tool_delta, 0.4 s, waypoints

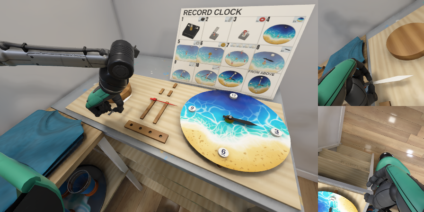R 408 252 -8, -61 40 68, 28 92 -29, 14, tips 15 32 125, 21 62 126, 4 62 126, -12 61 122, -28 64 109. L -186 306 287, 0 100 0, 98 0 -21, 2, tips 18 -35 106, 18 -59 107, 6 -45 65, -10 -42 58, -22 -41 52. Base. Head 23 32. Camera 369, -7 71 70, 100 10 0

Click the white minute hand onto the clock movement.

R501500500500500500501t500500500i500501500m500500500r500500500l500500500 L517652484500500500498t500497499i501502499m500500500r500500500l501501501 B500500500
